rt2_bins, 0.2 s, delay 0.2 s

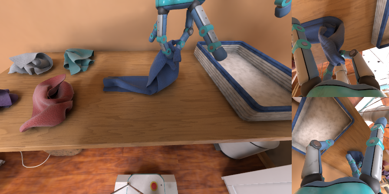R 370 -250 207, 1 0 -100, -1 100 0, 47, tips 0 -30 123, 92 0 112, 0 30 123, -96 0 109. L 391 -67 127, -13 -11 -99, 52 -85 3, 1, tips 0 2 120, 98 0 107, 0 -12 124, -98 0 107. Base. Head 0 48. Camera 155 0 234, 67 0 -74, 0 -100 0

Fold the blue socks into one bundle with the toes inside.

0 128 128 128 128 128 128 161 128 128 128 128 128 128 128 128 128 128 128 128 129 126 131 123 138 147 255 128 128 128 128 128 128 128 128 128 128 128 128 128 128 128 128 128
